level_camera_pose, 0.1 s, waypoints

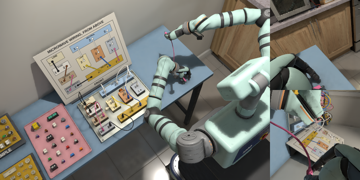R 106 1056 895, -44 64 63, -81 0 -58, 2, tips 14 29 104, 13 49 107, 6 38 54. L 215 1272 741, 25 91 -34, -81 0 -58, 11, tips 13 -23 104, 13 -56 105, 6 -37 62. Base. Camera 1289, -6 88 47, 100 6 0
R527764474456564563419500442002t500500500i500500500m500500500 L554818435525591466419500442011t500500500i500500500m500500500 B500500500

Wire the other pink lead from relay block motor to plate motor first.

R527764474456564563419500442001t501507498i502490497 Lt499501500i500501500m500501499 B500499500
